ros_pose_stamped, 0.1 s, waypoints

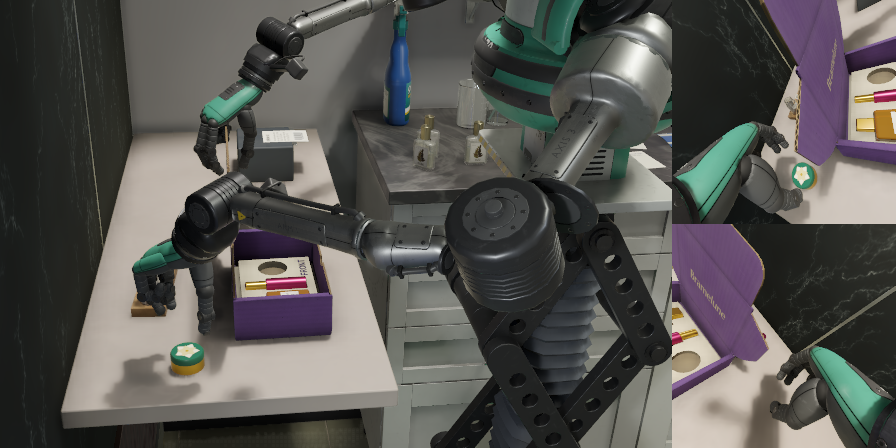R 446 -264 138, -1 1 -100, 93 37 -1, 31, tips 15 24 125, 24 69 125, 7 70 125, -10 40 66, -22 39 60. L 509 108 80, -1 -1 -100, -67 74 0, 62, tips 15 -9 124, 24 -85 126, 6 -86 125, -10 -40 66, -22 -39 60. Base. Camera 430 1051 660, -11 -89 -44, -99 12 2
right_pose: {position: {x: 0.4461, y: -0.2642, z: 0.1383}, orientation: {x: -0.561, y: -0.828, z: -0.001, w: 0.010}}
right_gripper: {position: 0.0305}
right_thumb: {thumb_x: 0.0148, thumb_y: 0.0240, thumb_z: 0.1245}
right_index: {index_x: 0.0236, index_y: 0.0693, index_z: 0.1250}
right_middle: {middle_x: 0.0065, middle_y: 0.0698, middle_z: 0.1255}
right_ring: {ring_x: -0.0102, ring_y: 0.0400, ring_z: 0.0662}
right_little: {little_x: -0.0218, little_y: 0.0388, little_z: 0.0595}
left_pose: {position: {x: 0.5085, y: 0.1076, z: 0.0802}, orientation: {x: 0.361, y: -0.933, z: 0.001, w: 0.008}}
left_gripper: {position: 0.0617}
left_thumb: {thumb_x: 0.0150, thumb_y: -0.0086, thumb_z: 0.1244}
left_index: {index_x: 0.0238, index_y: -0.0849, index_z: 0.1255}
left_middle: {middle_x: 0.0060, middle_y: -0.0857, middle_z: 0.1253}
left_ring: {ring_x: -0.0099, ring_y: -0.0403, ring_z: 0.0662}
left_little: {little_x: -0.0217, little_y: -0.0394, little_z: 0.0598}
base: {forward: 0.0000, left: 0.0000, turn_left: 0.000}

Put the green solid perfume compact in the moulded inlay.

right_pose: {position: {x: 0.4529, y: -0.2600, z: 0.1420}, orientation: {x: -0.575, y: -0.818, z: -0.004, w: 0.006}}
right_gripper: {position: 0.0310}
right_thumb: {thumb_x: 0.0150, thumb_y: 0.0241, thumb_z: 0.1245}
right_index: {index_x: 0.0233, index_y: 0.0699, index_z: 0.1251}
right_middle: {middle_x: 0.0066, middle_y: 0.0699, middle_z: 0.1255}
right_ring: {ring_x: -0.0103, ring_y: 0.0401, ring_z: 0.0656}
right_little: {little_x: -0.0215, little_y: 0.0387, little_z: 0.0595}
left_pose: {position: {x: 0.5088, y: 0.1076, z: 0.0759}, orientation: {x: 0.357, y: -0.934, z: 0.003, w: 0.004}}
left_thumb: {thumb_x: 0.0153, thumb_y: -0.0080, thumb_z: 0.1243}
left_index: {index_x: 0.0238, index_y: -0.0848, index_z: 0.1255}
left_middle: {middle_x: 0.0060, middle_y: -0.0856, middle_z: 0.1253}
left_ring: {ring_x: -0.0101, ring_y: -0.0402, ring_z: 0.0659}
left_little: {little_x: -0.0210, little_y: -0.0388, little_z: 0.0601}
base: {forward: -0.0001, left: 0.0000, turn_left: 0.001}
